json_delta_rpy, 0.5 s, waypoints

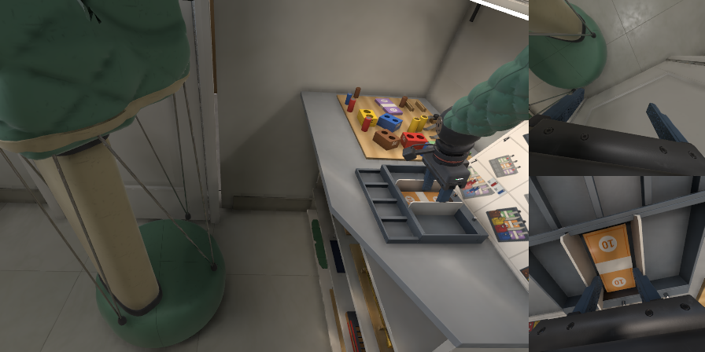R 409 -738 817, 13 -13 -98, 74 67 1, 55. L 13 351 656, 0 0 -100, 0 100 0, 110. Base. Camera -295 -707 1306, 61 44 -65, 63 -77 7

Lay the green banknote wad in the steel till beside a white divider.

{"right": {"position": {"x": 0.0, "y": 0.0, "z": 2.0}}, "left": {"position": {"x": -0.2, "y": 0.9, "z": -0.1}, "rotation": {"roll": -0.1, "pitch": -0.2, "yaw": 0.0}}, "base": {"forward": -0.1, "left": -0.2, "turn_left": -0.1}}
